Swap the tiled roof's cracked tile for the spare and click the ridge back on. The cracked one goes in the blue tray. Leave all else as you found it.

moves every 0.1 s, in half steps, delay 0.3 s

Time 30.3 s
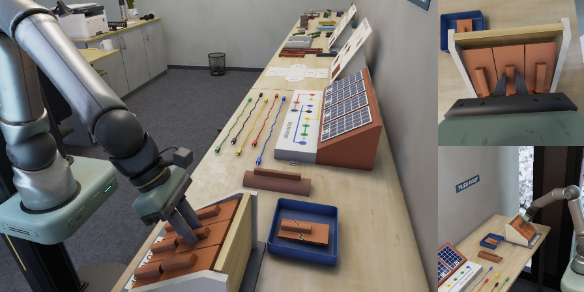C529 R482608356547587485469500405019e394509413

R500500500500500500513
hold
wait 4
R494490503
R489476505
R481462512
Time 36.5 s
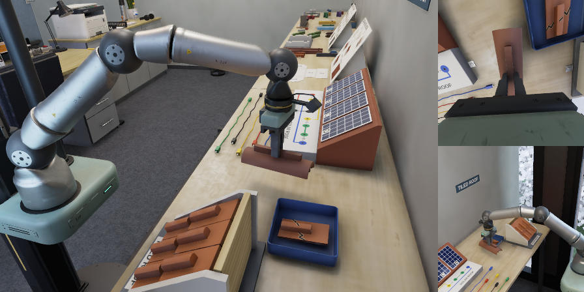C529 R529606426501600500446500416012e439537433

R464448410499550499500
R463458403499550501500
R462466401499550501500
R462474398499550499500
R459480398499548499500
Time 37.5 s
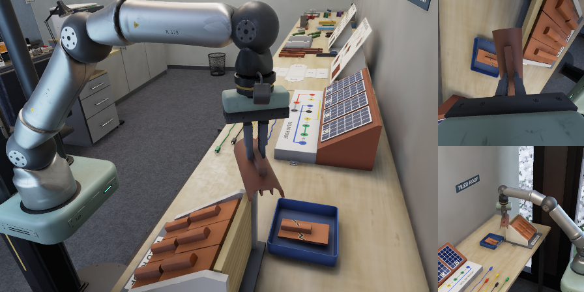C529 R510580377500600497400500493012e428528418

R473514437497524500500
R484520457500518500500
R492520477
R496516493
hold
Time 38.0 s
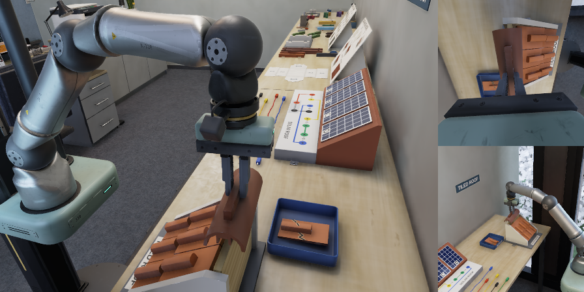C529 R500582353499600495404500527012e428530408

hold
R501498501
hold
hold
hold
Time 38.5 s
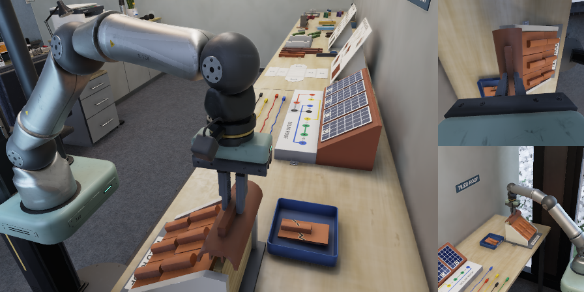C529 R499586350499600496405500531012e428531407

R500504500
R500510500
R500514500
R499514501
R500514503
R501512504
R500514503504500499500
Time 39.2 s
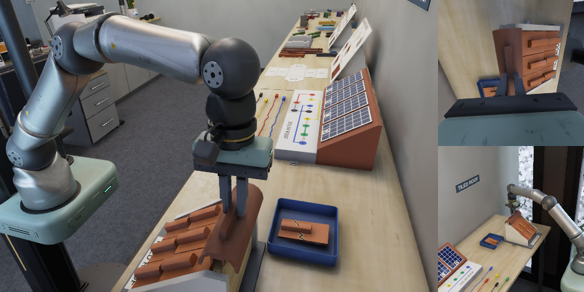C529 R499588350499600495405500531012e428531407

R499516499510500496500
R499518496
R500520497
R500522500
R500520500501500501500
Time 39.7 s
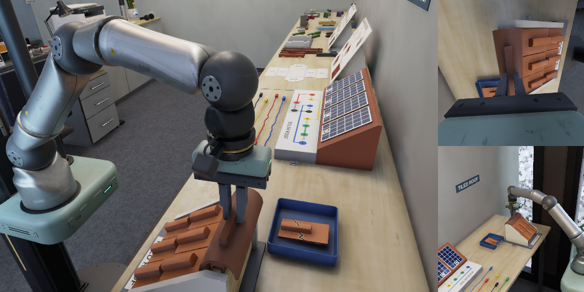C529 R499592350500600500405501531012e428531406

R500520500
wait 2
R500512500
R500504500
R500498500
R500496500
R500494500
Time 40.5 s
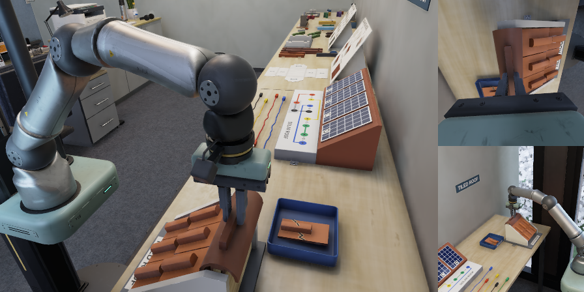C529 R499592350501600500405501531012e428531406

hold
hold
R500498500500500500500
hold
hold
hold
R500500500500500500532
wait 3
R500496500500500500509
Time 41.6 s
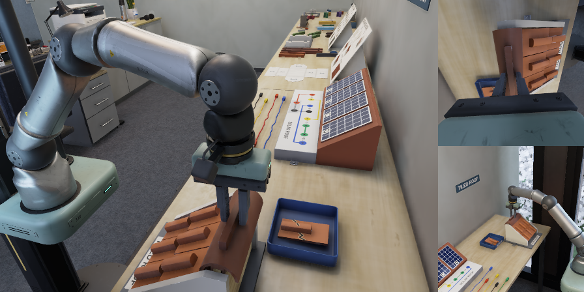C529 R499592350500600500405500531036e428531406

R500482500
R497462500500500500540
R493438501500500500540
R486426505500500500527
R477428508
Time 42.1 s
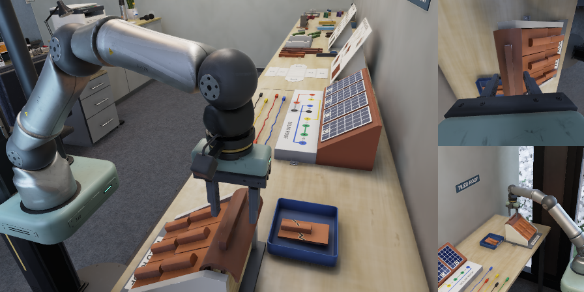C529 R499589350500600500405500531068e428531406

R476444509
R481464507
R489480503
R494492500
hold
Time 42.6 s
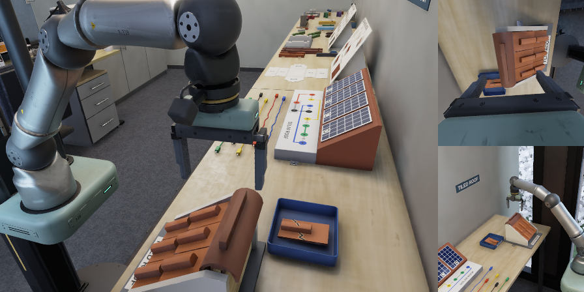C529 R494572352501600500405501531110e423527406

hold
hold
hold
hold
hold
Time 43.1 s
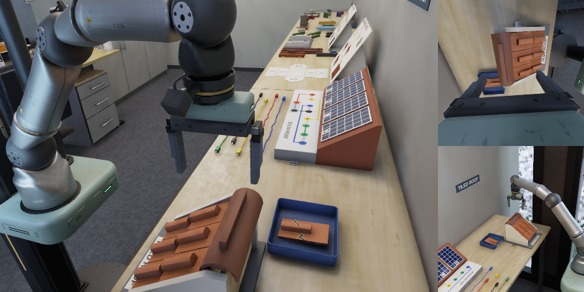C529 R493571352500600500405500531110e422526407

hold
hold
hold
hold
hold
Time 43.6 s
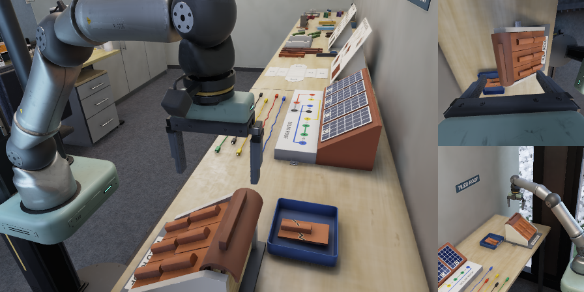C529 R493571352500600500405500531110e422526407

done
